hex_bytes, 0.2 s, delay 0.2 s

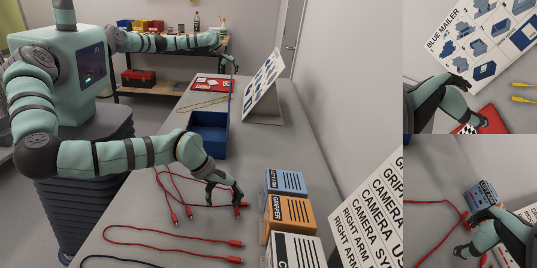R 61 496 486, 1 99 -14, 100 0 9, 53, tips 13 6 105, 18 72 105, 4 72 105. L 157 404 1391, 1 100 0, -100 1 6, 67, tips 12 0 104, 18 -79 105, 3 -79 105. Base. Camera 532, 0 50 86, 100 -1 0

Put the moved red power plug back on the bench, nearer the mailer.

8008008008008008004157FF7BA7FB7E983D7FC8067946FF8008008008008008002C6800800800800800800800800800800800800
